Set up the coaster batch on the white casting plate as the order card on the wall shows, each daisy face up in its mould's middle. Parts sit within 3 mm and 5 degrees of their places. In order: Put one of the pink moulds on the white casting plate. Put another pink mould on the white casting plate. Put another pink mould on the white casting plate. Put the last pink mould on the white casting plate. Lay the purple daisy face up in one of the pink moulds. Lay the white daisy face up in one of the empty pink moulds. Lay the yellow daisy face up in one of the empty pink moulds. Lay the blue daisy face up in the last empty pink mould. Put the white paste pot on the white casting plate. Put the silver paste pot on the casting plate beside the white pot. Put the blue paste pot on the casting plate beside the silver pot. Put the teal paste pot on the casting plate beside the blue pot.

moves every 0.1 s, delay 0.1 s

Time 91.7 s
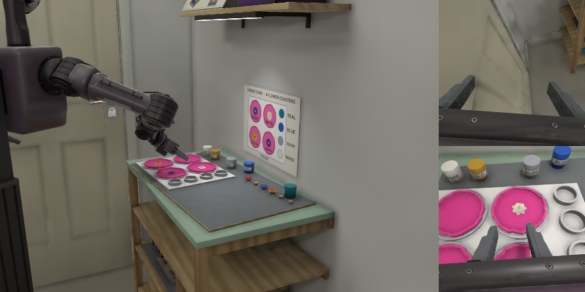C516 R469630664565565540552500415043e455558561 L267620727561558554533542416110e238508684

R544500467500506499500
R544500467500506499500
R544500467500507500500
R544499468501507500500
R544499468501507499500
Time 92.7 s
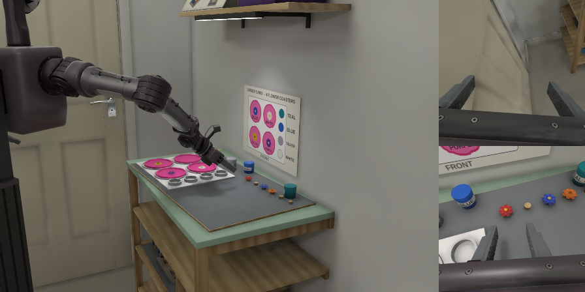C516 R520630628575563521527500404043e453545547 L267620727561558554533542416110e238508684

R539505471500506499500
R529505477501505500500
R518505486501503500500
R508503493
hold
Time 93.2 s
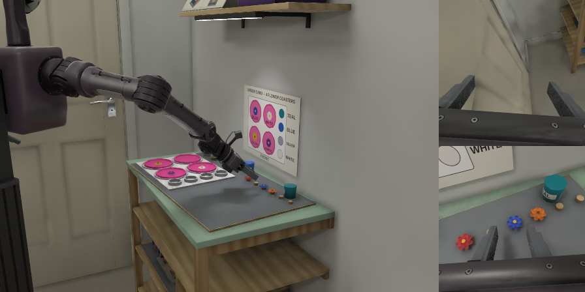C516 R535633618576563516521501402043e453546547 L267620727561558554533543416110e238508684

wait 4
R499499500
hold
hold
hold
R506503501
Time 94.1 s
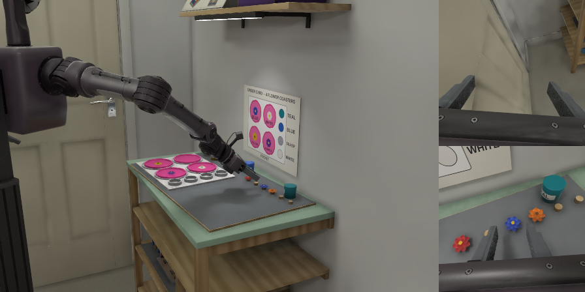C516 R534633618576563516520500402043e453546547 L267620727561558554533543416110e238508684

R513508502
R517512504
R518514504
R514513502
R507510500e503507511
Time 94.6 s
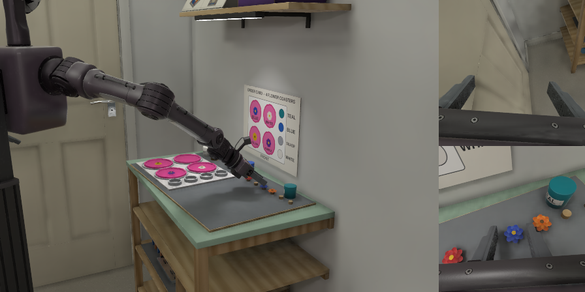C516 R543640620576563516520501402043e454553554 L267620727561558554533542416110e238508684

R502506500
hold
hold
R499499499500500500497
R499499499500500500496
hold
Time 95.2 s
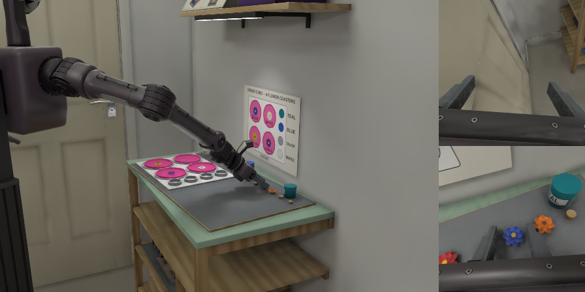C516 R544641620576563516521500402043e455554555 L267620727561558554533543416110e238508684

hold
R499499499500500500497
hold
R500499499500500500497
hold
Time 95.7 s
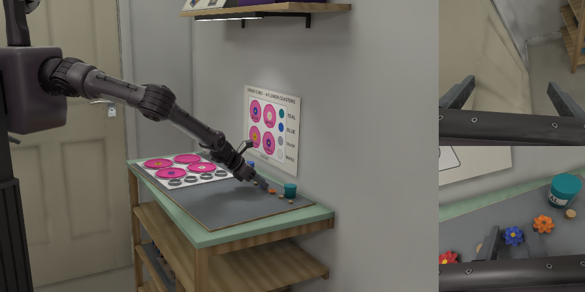C516 R544641620576563516521500402033e455553555 L267620727561558554533543416110e238508684

R499499500500500500497
hold
hold
R500499499500500499496
R500499499500500499509
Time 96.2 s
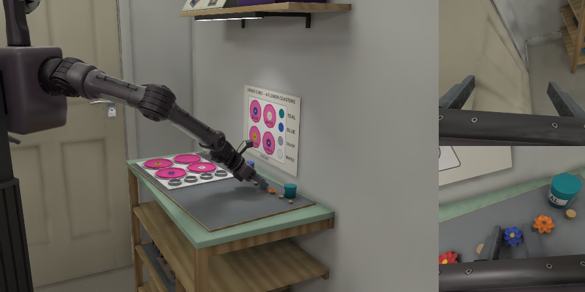C516 R544641620577562516521500402031e455553555 L267620727561558554533543416110e238508684

R499500499500500500500
hold
hold
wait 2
R497488502500498500500
R493477507500496500500
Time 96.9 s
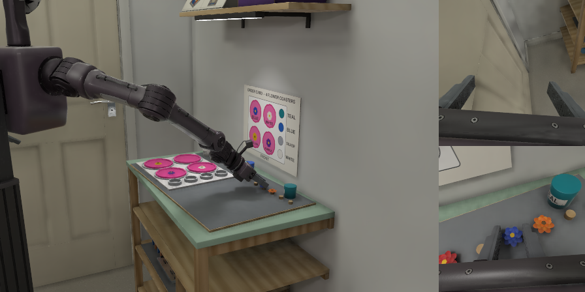C516 R543640620576562517522500402032e455553554 L267620727561558554533543416110e238508684

R482474519500493500500
R470480532500489500500
R465488540500488500500
R463496542500488500500
R461500543500488500500
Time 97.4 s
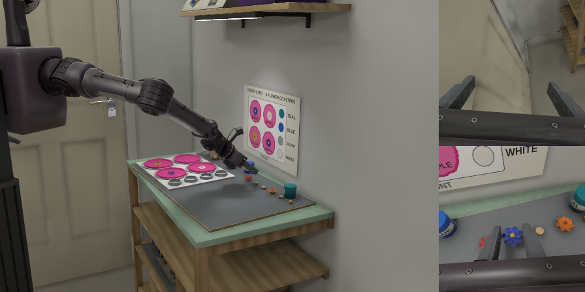C516 R528631638572563531540500408032e455549552 L267620727561558554533543416110e238508684

R461500543501488500500
R461499543501487500500
R462499542500487500500
R461499542500488500500
R461500542500488500500
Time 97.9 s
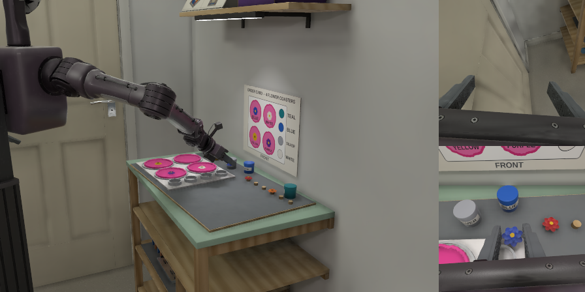C516 R509631659564562545558500419032e456554558 L267620727561558554533543416110e238508684

R461499542501488500500e503510520
R462499542501488500500
R462499541500488500500
R461500541500487500500
R461499541500487500500
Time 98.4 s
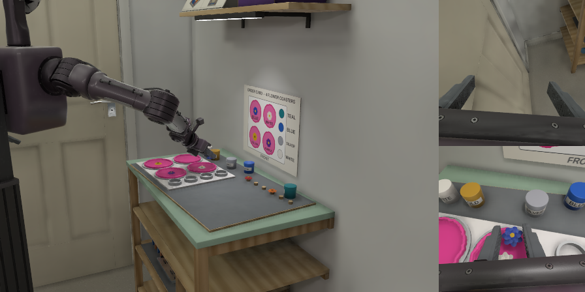C516 R485631685550562560577500436032e456561569 L267620727561558554533542416110e238508684

R461501541500488500500
R462505539500489500500
R465509536500489501500
R475512525501492501500
R486514513501495500500
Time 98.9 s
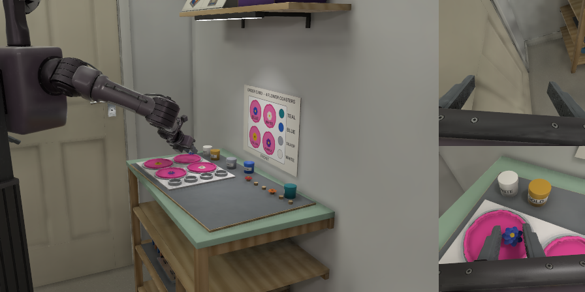C516 R466635705537563569588500452032e454568583 L267621728561558554534542416110e238508684

R494510504
hold
hold
hold
hold
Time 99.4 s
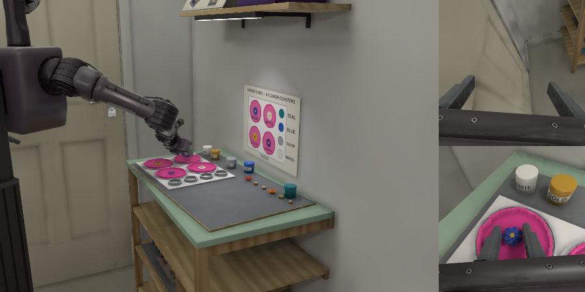C516 R465638706536562570589500454032e454569585 L267620727561558554533542416110e238508684

hold
R501499499
hold
R501499499
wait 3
R500503498
R500506497
R500508497
R500507498500500500510
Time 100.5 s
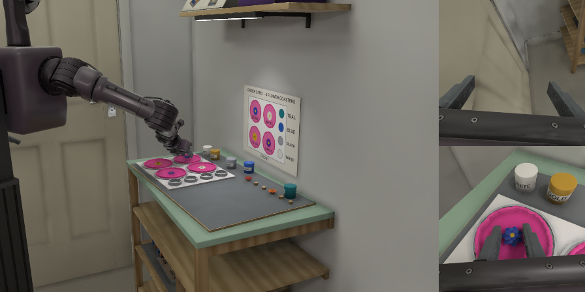C516 R465639706536562570589500454032e453570585 L267620727561558554533542416110e238508684

hold
hold
hold
hold
hold
R502491500
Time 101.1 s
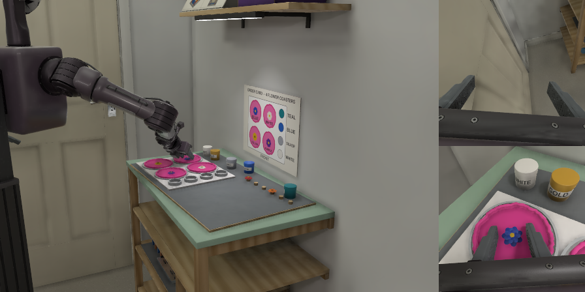C516 R465641706536562570589500454042e453570585 L267620727561558554533542416110e238508684

R504481502500501500500
R508472508499504501500
R513468515499508501516
R519477520499512501500
R522489523498515501500
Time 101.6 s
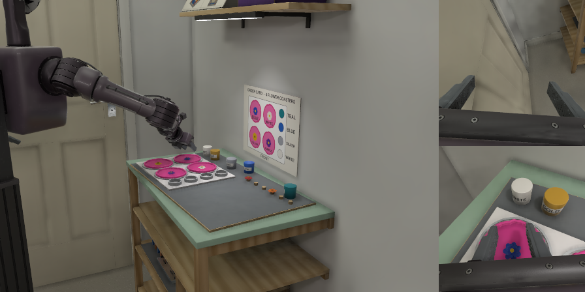C516 R469629711541563566585500447042e453568591 L267620727561558554533542416110e238508684

R522496523498516501500
R520498521499514501500
R515500514499511501500
R510501508499507501500
R505500503500503500500
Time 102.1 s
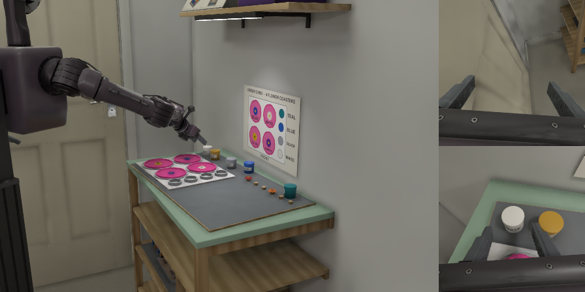C516 R479628722554566552569500428058e447570607 L267621728561558554533542416110e238508684

hold
hold
hold
hold
R505504503
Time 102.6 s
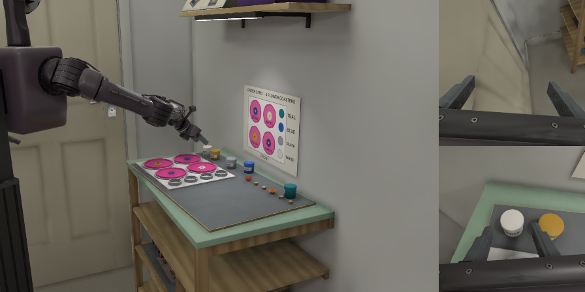C516 R480628723555566551568500427058e447570608 L267620727561558554533542416110e238508684

R510510508
R514514512
R515515513
R511514510
R506511505
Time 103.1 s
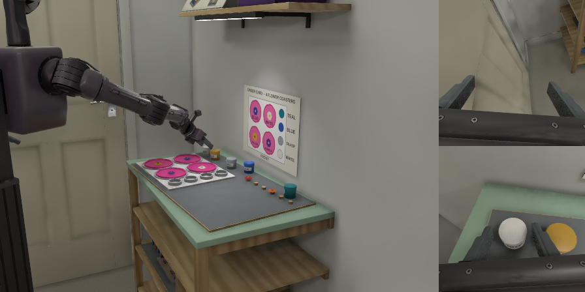C516 R487636729555566551568500427058e442570617 L267621728561558554534542416110e238508684

R503505500
R501501498
hold
R499499498500501500495
hold
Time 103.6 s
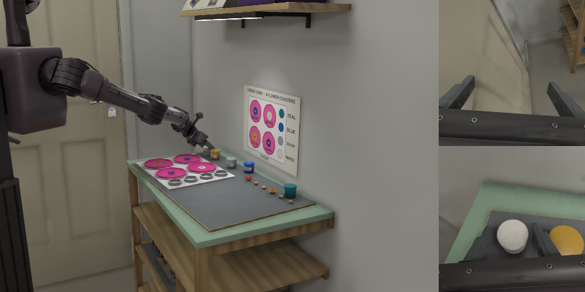C516 R487637730555566550567500426058e441571618 L267620727561558554533542416110e238507684

R500499499
hold
hold
R500499499500499500495
hold
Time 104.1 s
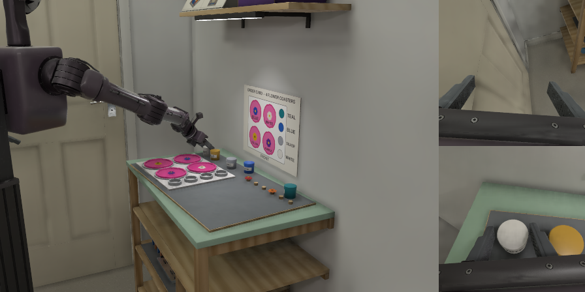C516 R488637730555566551568500426048e441571619 L267620727561558554533542416110e238508684

R500499498500500500495
hold
R500499498500500500495
hold
R500499499501500500495
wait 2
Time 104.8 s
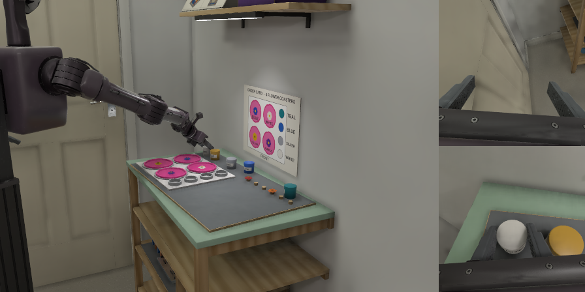C516 R488637730555566551568500426044e441571618 L267620727561558554533542416110e238508684

R499488495
R498477491
R495470479
R491472466
R489482456
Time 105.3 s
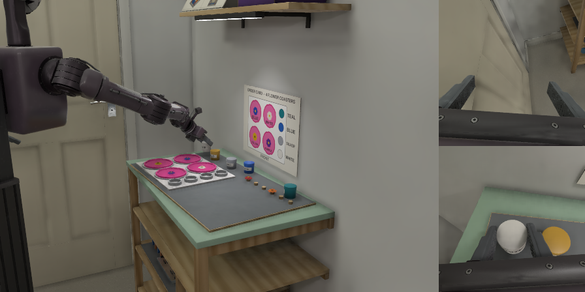C516 R486628724555566551568500426044e448569607 L267621728561558554533542416110e238508684

R487493451
R486499449
R486500448
R486501448
R486501448
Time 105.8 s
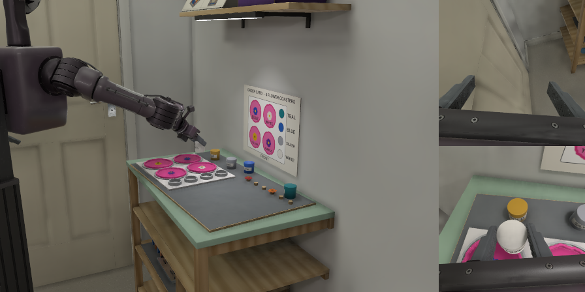C516 R478624697555566551568500427044e455566581 L267620727561558554533542416110e238508684

R486501448
R486501448
R486501448
R486501449
R486501449
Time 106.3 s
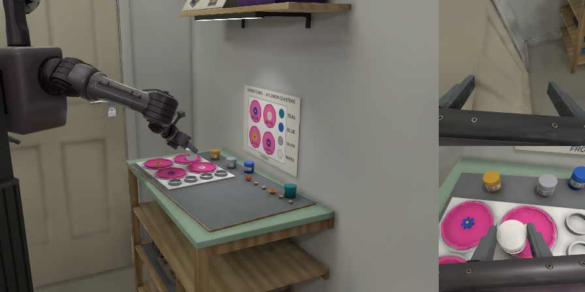C516 R471625670555566551568500426044e455555557 L267620727561558554533542416110e238508684

R486500449
R486501449
R486502449
R486506451
R488510456
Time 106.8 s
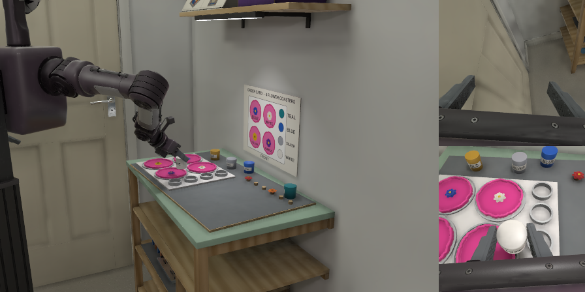C516 R462626639555566551568500427044e450537540 L267620727561558554533542416110e238508684

R492512469
R496512482
R499508492
hold
hold
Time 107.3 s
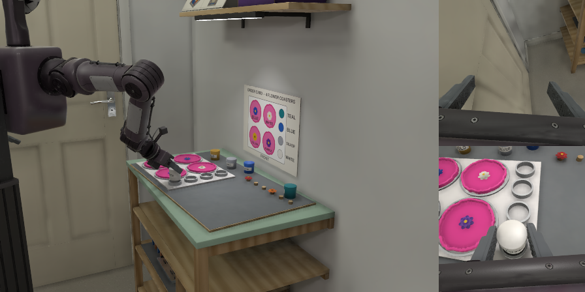C516 R460631630555566551568500427044e449535539 L267620727561558554533542416110e238508684

hold
hold
R499500499
R499500500
hold
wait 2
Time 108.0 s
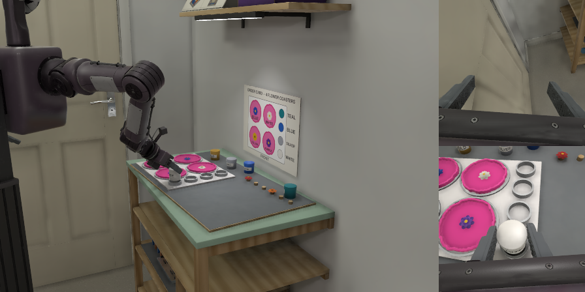C516 R460631631555566551568500426044e449536539 L267620727561558554533542416110e238508684

R499504499
R499509499
R500510499
R500509499
R500505499
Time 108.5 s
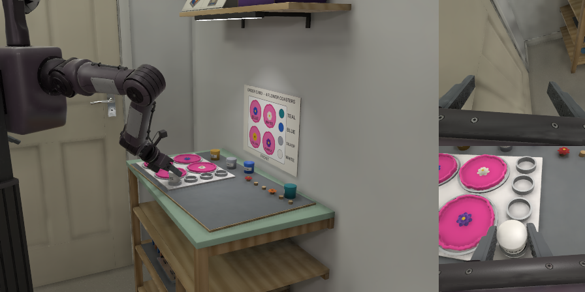C516 R460635630555566551568500426044e450539540 L267620727561558554533542416110e238508684

hold
hold
R499500499500500500514
hold
R500500499
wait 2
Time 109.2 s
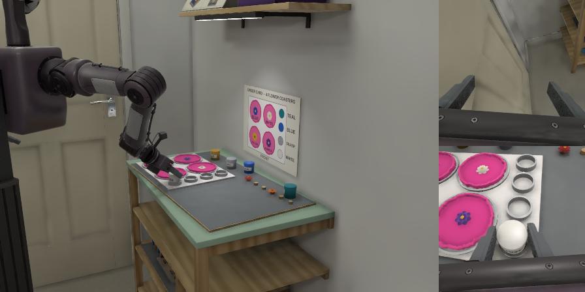C516 R459635630555566551568500426058e450540540 L267620727561558554533542416110e238508684

hold
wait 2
R502490501
R505480504500501500500
R513476513
R522478523500502500500
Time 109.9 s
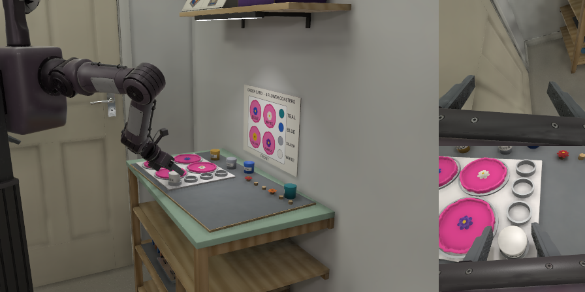C516 R461630632556566551567500426058e449535539 L267620727561558554533543416110e238508684

R531486528500503500500
R534495531500503501500
R535500533500503501500
R535500533500503500500
R534499533e509524527
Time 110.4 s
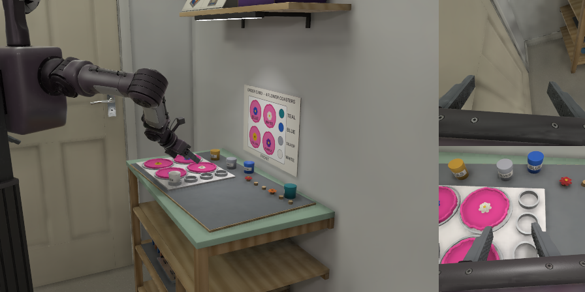C516 R479625650558566548563501422058e453546547 L267620728561558554533542416110e238508684

R533499532500502500500e509520530
R534500532500503500500
R533501533500503500500
R532503532500502500500
R530504529500502500500
